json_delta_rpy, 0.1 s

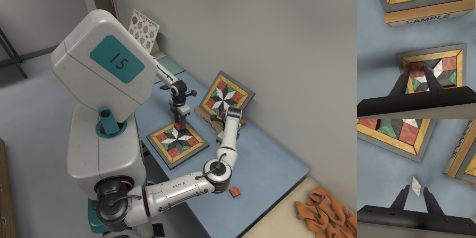R 537 24 48, 0 -1 -100, 84 54 0, 48. L 365 253 53, 0 0 -100, 34 -94 0, 48. Camera 178 -481 927, 16 65 -74, 96 -26 -2

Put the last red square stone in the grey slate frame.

{"left": {"position": {"x": 0.1, "y": -0.7, "z": -1.7}, "rotation": {"roll": 0.0, "pitch": 0.0, "yaw": -0.2}, "grip": 0.33}}
